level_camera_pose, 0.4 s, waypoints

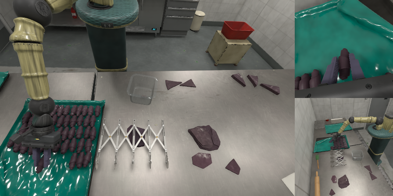R -347 602 123, -4 71 -70, -100 0 5, 25. Camera 670, 7 79 61, 100 -9 0
R413650281496571430400500505025

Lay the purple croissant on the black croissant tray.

R414660278496571429400499505024
